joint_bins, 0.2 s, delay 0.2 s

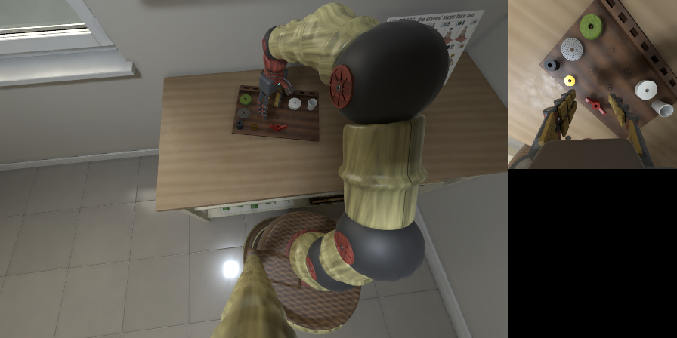R joints -26 13 27 86 0 54 -29, 556 261 119, -1 0 -100, 82 -57 0, 70. Torso joints 174. Base. Camera 32 207 779, 35 8 -93, 23 -97 0

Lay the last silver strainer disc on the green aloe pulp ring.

119 143 124 112 128 134 151 135 128 128 128 128
